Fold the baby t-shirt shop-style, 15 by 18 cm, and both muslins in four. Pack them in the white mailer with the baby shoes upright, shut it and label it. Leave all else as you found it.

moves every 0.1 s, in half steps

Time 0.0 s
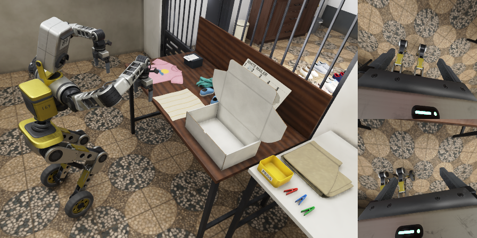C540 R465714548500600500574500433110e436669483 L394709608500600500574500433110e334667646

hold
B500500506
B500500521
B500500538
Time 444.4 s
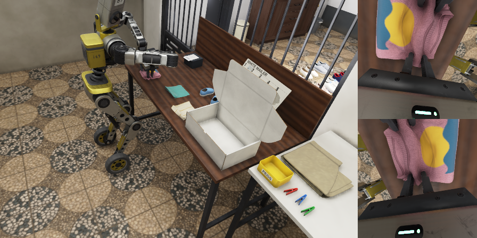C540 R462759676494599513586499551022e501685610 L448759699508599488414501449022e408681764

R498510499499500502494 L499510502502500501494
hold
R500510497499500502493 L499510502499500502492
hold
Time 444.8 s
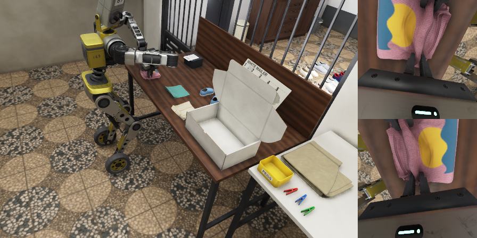C540 R462759676494599513586498551012e501685609 L448759699508599488414501449013e408681764

R498510499499500502495 L500510503502500501493
L500510503502500501500
L499510502502500501495
L499510502502500501495
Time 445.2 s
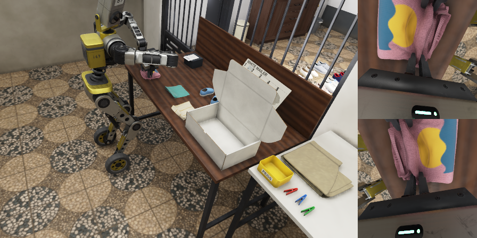C540 R462759676494599513586498551009e501685609 L448759699508599488414501449010e408681764

L500510503500500503495
hold
hold
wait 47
R500508497
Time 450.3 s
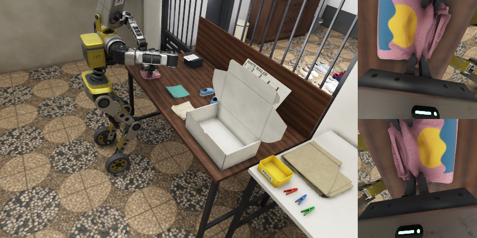C540 R462759676494599513586498551009e501685609 L448759699507599488414500449010e408681764

R501500498 L500502503
R503490500 L502490504
R504482501 L503484505
R503478503 L503480503
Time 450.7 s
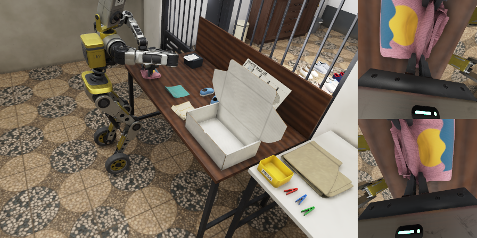C540 R463756676493599513586499551008e501684609 L449756700507599488414500449010e408680765

R503476503 L503476503
R503478503 L503478503
R502486501 L502488501
L500496500
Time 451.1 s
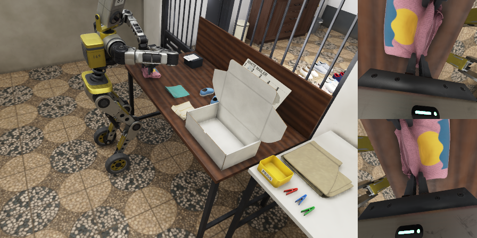C540 R463752677493599512586499551008e502682609 L449752700507599488414500449009e407678765

hold
L500500500
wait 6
R506490502 L506490502
R512478505 L510478506
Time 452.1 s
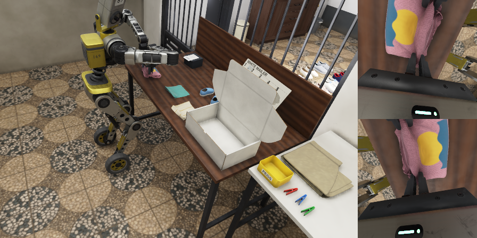C540 R464751677493599512586499551008e502681609 L450751701507599488414500449009e407677765

R513472506 L513472509
R513472509 L513472509e496478502
R515474507e499478502 L513474509
R513474506 L512476508
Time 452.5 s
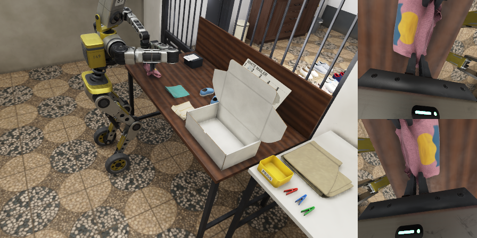C540 R467745679493599512586499551008e502677608 L453745703507599488414500449009e407673765

R507484504 L507484504
hold
hold
hold
R507482504 L506482505501500498500
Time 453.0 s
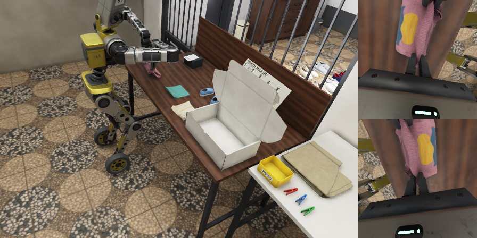C540 R468743679493599512586499551008e502676608 L453743703507599488414500449009e407672765

R515464507500500497500 L515464510501500496500
R518456510502500494500 L519456511502500494500
R516456512 L518456510
R518458510503500497500 L516456509503500497500
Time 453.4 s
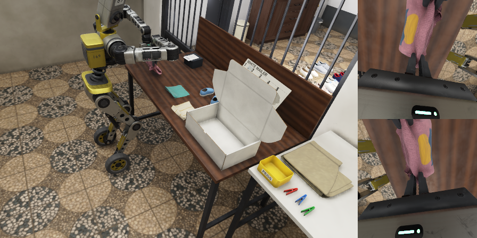C540 R471735681496599514586497551008e501671608 L457734705510599489414503449010e405668765

R516454509501500496500 L516456509504500495500
R513442500501502496500 L513444503
R508430494503500497500 L508430494503500497500
R506424490503500497500e493458481 L506422490e501458490
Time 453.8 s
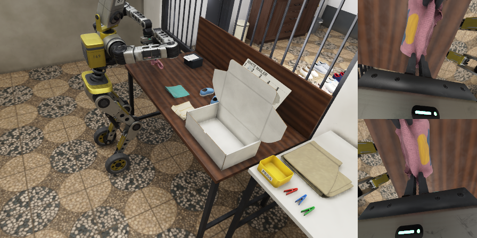C540 R474722682499599515586493551008e501666606 L460722705513599491414507449009e405663764

R505422488501500496500 L505422488503500497500e500456487
R505422488 L506422490e502460486
R506424490501500498500 L506424490501500496500e499462486
R506424490503500497500 L508424488
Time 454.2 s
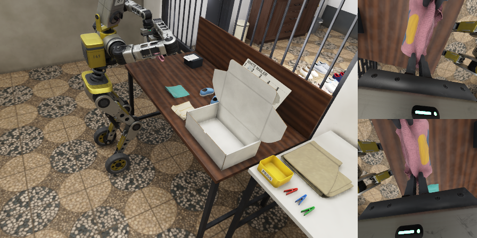C540 R475705679501599516586491551008e499657602 L461705703515599493414509450009e405653761

R506428490 L506428490501500498500
R504456493 L502456494501500498500
R501486498 L501486498
hold
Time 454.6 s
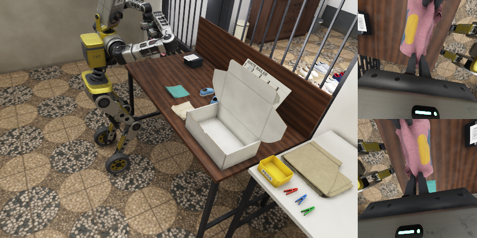C540 R476695678502598517586490551008e497653601 L462695701516598493414511450009e405649759

hold
hold
hold
hold
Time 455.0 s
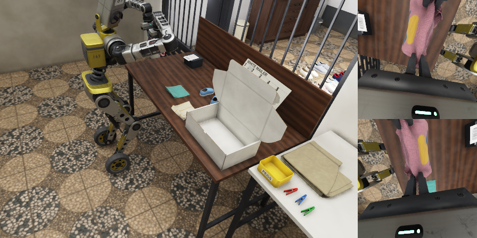C540 R476695678502599517586490551008e497653601 L462695702516598493414511450009e405649759

hold
hold
hold
hold
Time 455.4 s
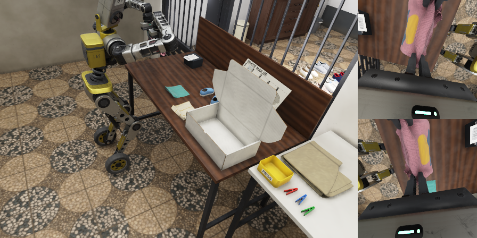C540 R476695678502599517586490551008e497653601 L462695702516598493414511450009e405649759

R500500500501500498500
hold
hold
hold
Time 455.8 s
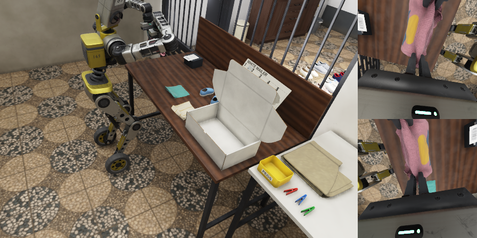C540 R476695678502598518586489551008e497653601 L462695702516598493414511450009e405649759

hold
hold
hold
B499500497
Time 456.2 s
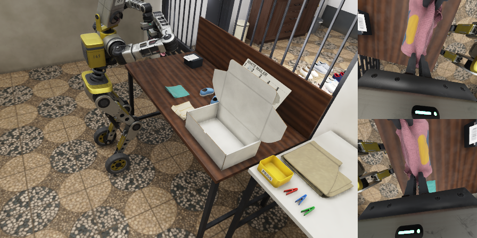C540 R476695678502598518586489551008e497653601 L462695702516598493414511450009e405649759

B498500491
B496500484
B495500477
B493500471
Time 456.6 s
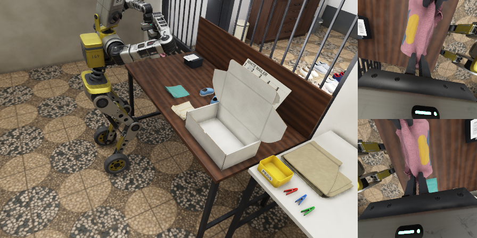C540 R476695673503598517588489547008e494653595 L463695698516598492412511453009e409649757

R501500498 B492500465
B491501458
L500500497 B489501452
B488501447
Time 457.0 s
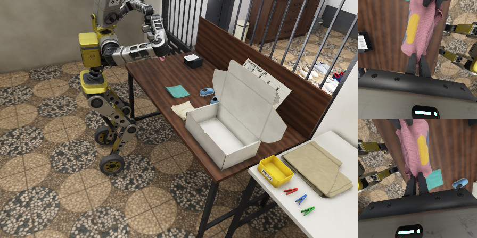C540 R476695660505598517593489535008e483653581 L466695686515598491407510465009e420649752

B487500442
R498500499 B486500437
B484501432
B483501429
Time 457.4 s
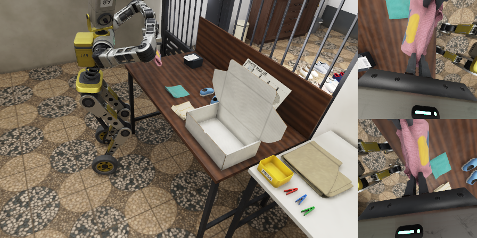C540 R471695641508598516598489517008e464653561 L467695668513598488402511483009e434649742

R500498500 B483501426
B483502423
L501500498500502500500 B482502420
B482501418
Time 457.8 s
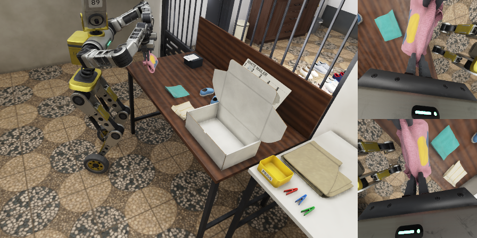C540 R461695619512598513599489494008e435653543 L463695646509598485401510506009e449649726

R498500499 B481501417
B481502417
B481502417
B481501417
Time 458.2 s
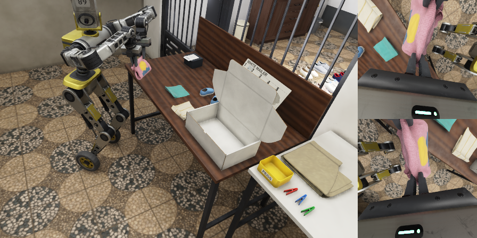C540 R445695598515598510594489469008e400653532 L453695625505598483406510532009e460649705

B482501418
B482501419
B482502422
B483501425
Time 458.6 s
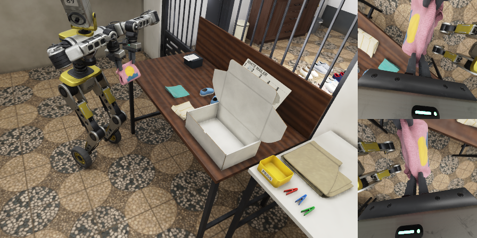C540 R427695584517598506585489449008e365653529 L441695608502598483415510551009e465649682

B484501428
B485501431
B485501436
B486501441
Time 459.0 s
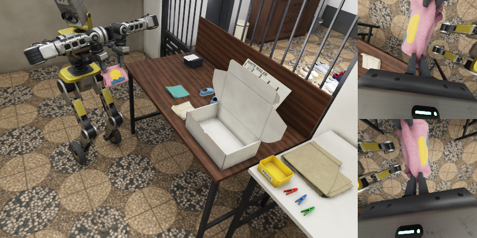C540 R406695575518598503572489432007e335653534 L426695595498598483428511569009e465649663

L502500501 B488501445
L502500501 B489500450
L502500501 B490500457
R502500501 B491500463
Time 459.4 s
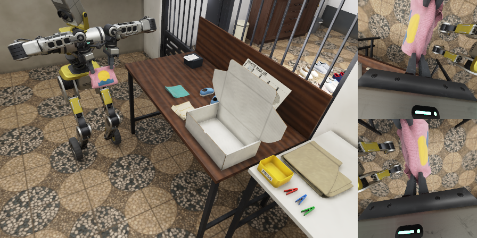C540 R389695571518598500559489420007e314653542 L411695587495598483441511580009e463649649

B493501469
B495500476
B496500482
L502500501500500500500 B498500489
